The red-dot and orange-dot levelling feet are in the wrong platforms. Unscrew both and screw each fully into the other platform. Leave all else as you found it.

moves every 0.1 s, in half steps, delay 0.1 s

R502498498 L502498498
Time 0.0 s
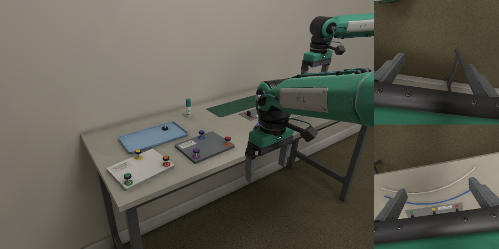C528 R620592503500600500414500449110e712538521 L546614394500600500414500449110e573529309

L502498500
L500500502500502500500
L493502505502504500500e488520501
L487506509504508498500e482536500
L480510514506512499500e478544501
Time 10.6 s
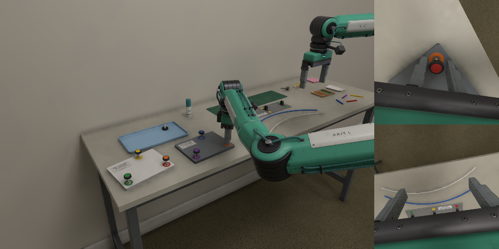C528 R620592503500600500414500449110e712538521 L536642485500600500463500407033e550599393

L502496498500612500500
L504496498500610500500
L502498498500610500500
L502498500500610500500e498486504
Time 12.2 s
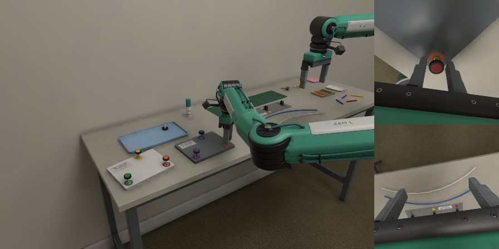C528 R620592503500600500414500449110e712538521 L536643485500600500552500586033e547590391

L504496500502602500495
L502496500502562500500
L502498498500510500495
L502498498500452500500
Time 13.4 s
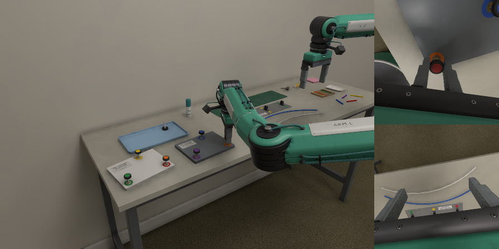C528 R620592503500600500414500449110e712538521 L536642485500600500485500599023e547591391

L502498498498388500500e503506508
L502498498498390500500
L502498498498390500500
L502498500498390500500
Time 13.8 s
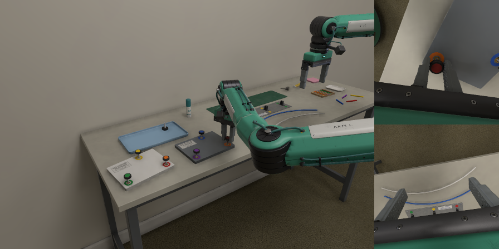C528 R620592503500600500414500449110e712538521 L536642485500600500417500556023e547593392

L502498500500390500500
L504498498500390500500e503506506
L504498498500390500500
L502498498500390500504
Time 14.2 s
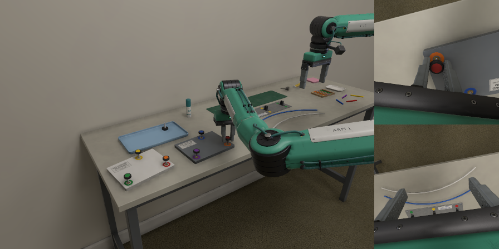C528 R620592503500600500414500449110e712538521 L536642485500600500403500477023e548595392

L502498498500390500500
L502498500500390500500
L502498500500390500500
L502498500500390500500e507514509
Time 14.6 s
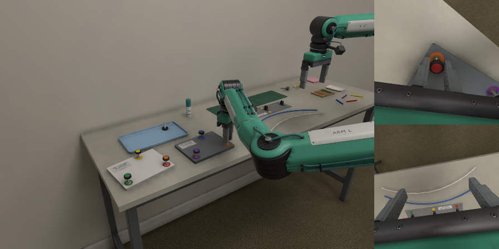C528 R620592503500600500414500449110e712538521 L536642485500600500460500408023e550599393

L502498498500390500500
L502498498500388500500
L504498498500388500500e507514509
L504498500500390500500
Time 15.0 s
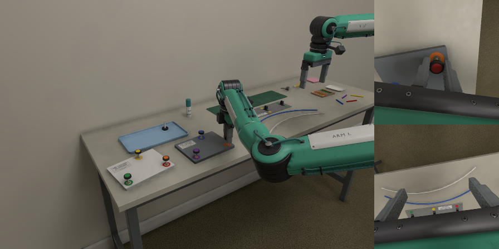C528 R620592503500600500414500449110e712538521 L536642485500600500531500405023e551602393

L502498500500390500500
L502498498500390500500
L502498498500398500500e507514509
L504498498500436500500
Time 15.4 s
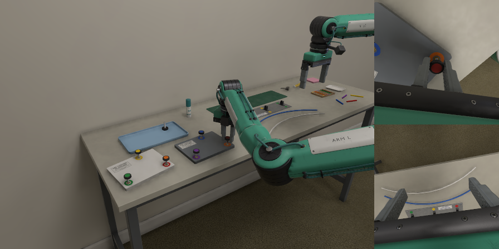C528 R620592503500600500414500449110e712538521 L536642485500600500591500459023e552605394

L504498498500476500500
hold
hold
L502498500500504500510
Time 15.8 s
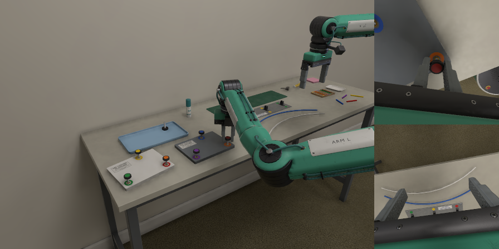C528 R620592503500600500414500449110e712538521 L536642485500600500599500486023e553606394

L502498500500516500500
L502498498500552500500
L502496498500588500500
L502496498500606500500e492480499
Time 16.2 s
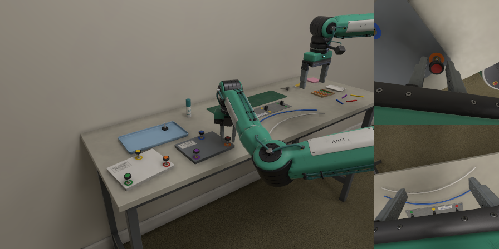C528 R620592503500600500414500449110e712538521 L536642485500600500592500460033e552605394

L504496500502610500500
L502498500502612500500
L502498498500612500500
L502496498500610500500
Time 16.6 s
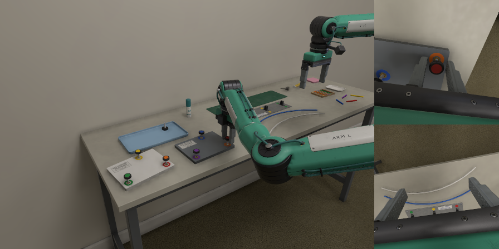C528 R620592503500600500414500449110e712538521 L536642485500600500543500410033e551602393

L504496500500610500500e496482504
L502496500500610500500
L502496498500610500500
L502498498500610500500
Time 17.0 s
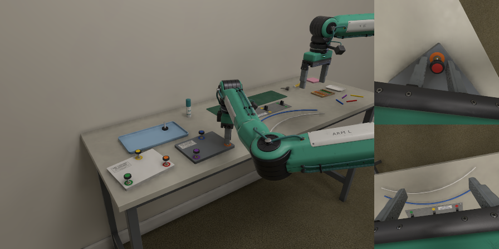C528 R620592503500600500414500449110e712538521 L536642485500600500453500412033e549598392

L502498500500610500500e496482504
L502498498500612500500
L502496498500610500500
L504496500500610500500
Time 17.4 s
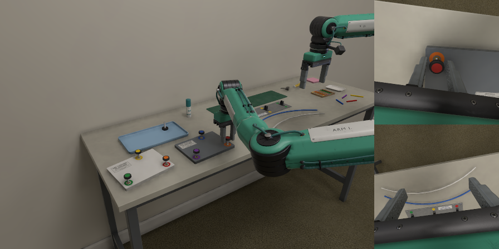C528 R620592503500600500414500449110e712538521 L536642485500600500403500475033e548595392

L504498500502610500500
L502498498502610500500
L502498498500612500500
L502496500500610500500e498484504
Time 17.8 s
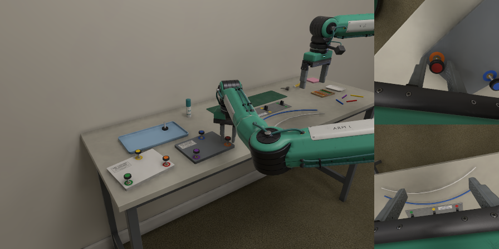C528 R620592503500600500414500449110e712538521 L536642485500600500416500554033e548594392

L502496500502610500500
L502496498502610502500
L502498498500610502500
L502496500500610500500
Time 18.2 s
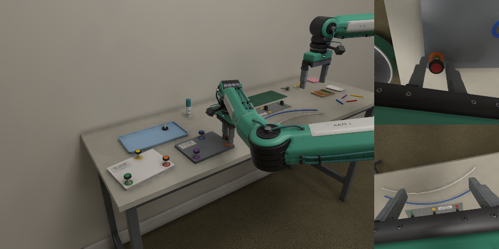C528 R620592503500600500414500449110e712538521 L536642485500600500473500596033e547591391

L504496500500610500500
L504498498502612500500e498488502
L502498498502612500500
L500496498500610500500
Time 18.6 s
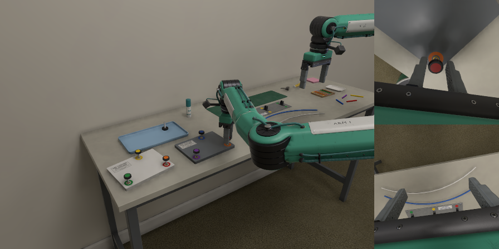C528 R620592503500600500414500449110e712538521 L536642485500600500561500579033e546589391

L502498500500602500495
L504498500500560500500
L504498498500508500495
L502496498500452500500
